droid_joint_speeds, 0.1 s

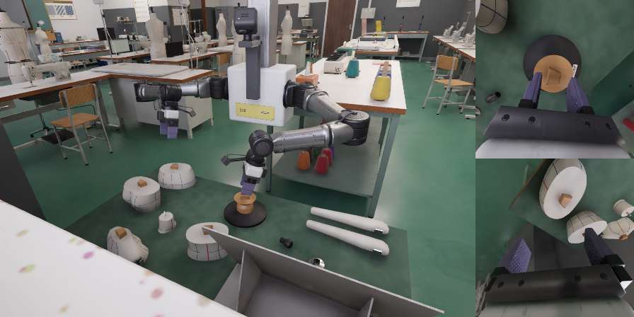R joints 89 58 -78 127 80 -94 -81, 456 -247 216, 28 -1 -96, 50 86 14, 94. L joints 86 44 -91 101 -92 70 -5, 559 175 119, 14 -25 -96, -88 -48 -1, 43. Torso joints 167. Base. Camera 1277 522 647, -79 -41 -46, -45 89 -3

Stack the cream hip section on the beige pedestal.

[-0.18, -0.24, -0.22, -0.18, -0.33, 0.27, -1.11, 0.43, 0.27, 0.46, -0.07, 0.47, 0.03, 0.31, 0.36, 0.54, 0.006, 0.000, 0.000, 0.00]
